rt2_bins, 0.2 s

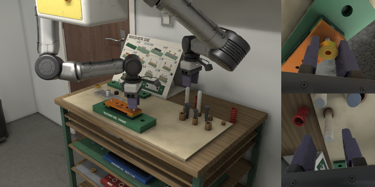R 421 -187 163, 0 0 -100, -100 1 0, 44. L 173 -76 106, 0 0 -100, -86 -51 0, 29. Base. Camera -620 -875 635, 66 64 -39, 69 -73 -1

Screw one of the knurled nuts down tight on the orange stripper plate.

0 128 128 128 128 128 128 136 128 128 125 128 128 128 201 128 128 128
